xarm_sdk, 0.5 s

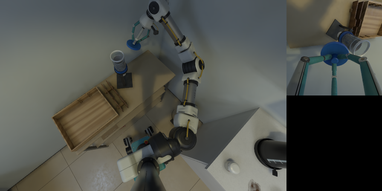R 700 -235 1163, 20 43 -88, 20 86 46, 19, tips 0 -15 200, 14 9 199, -14 8 198. Base. Camera 113 -33 1778, 33 -14 -93, -41 -91 0
arm.set_servo_cartesian([700.3, -234.8, 1163.3, 152.4, 5.1, 164.4])
arm.set_gripper_position(92)
arm.move_thumb(0.0, -14.7, 200.2)
arm.move_index(13.9, 9.3, 198.5)
arm.move_middle(-13.8, 8.1, 198.2)
base.move(0.0, 0.0, 0.0)

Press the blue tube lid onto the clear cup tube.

arm.set_servo_cartesian([668.2, -97.1, 1192.1, 170.9, 11.2, 164.9])
arm.set_gripper_position(19)
arm.move_thumb(0.0, 1.7, 195.2)
arm.move_index(-6.5, -3.5, 189.6)
arm.move_middle(5.6, -3.3, 190.3)
base.move(0.0, -0.1, 0.0)
